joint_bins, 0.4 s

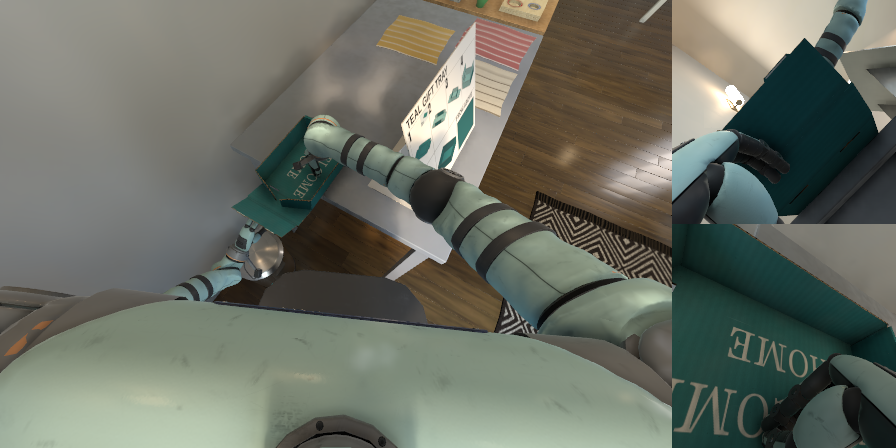R joints 65 -3 -60 45 60 -71 49, 505 116 811, -21 -12 -97, 83 50 -24, 0, tips 10 29 103, 17 35 103, 4 38 103. L joints -3 36 -42 67 6 83 -22, 350 254 770, 86 -42 -28, -25 12 -96, 59, tips 12 -4 105, 17 -75 105, 4 -75 105. Torso joints 296. Base. Head 6 63. Camera 90 8 1400, 39 4 -92, 10 -100 -1

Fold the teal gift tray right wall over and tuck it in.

128 128 128 127 128 129 127 0 128 128 128 128 128 128 128 128 128 107 140 132 157 130 123 122 195 128 128 128 128 128 128 127 127 128 128 128 128 128 128 128
